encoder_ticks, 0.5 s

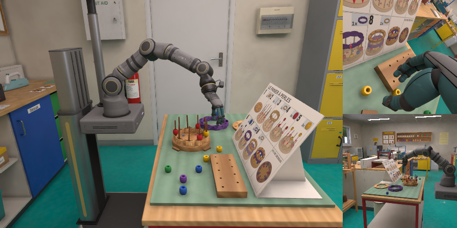R joints -7 45 -42 77 -1 42 54, 559 -261 150, 0 0 -100, 30 -95 0, 36, tips 13 15 105, 20 64 106, 6 64 106. Torso joints 531. Base. Camera 438 -1157 495, -7 94 -33, 100 6 -3
1963,2562,1566,2922,2040,2530,2665,36,13,15,105,20,64,106,6,64,106,531,0,0,2048

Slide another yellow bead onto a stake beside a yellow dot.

2023,2750,1527,2653,2089,2779,2907,36,13,15,105,20,64,106,6,64,106,531,0,0,2048
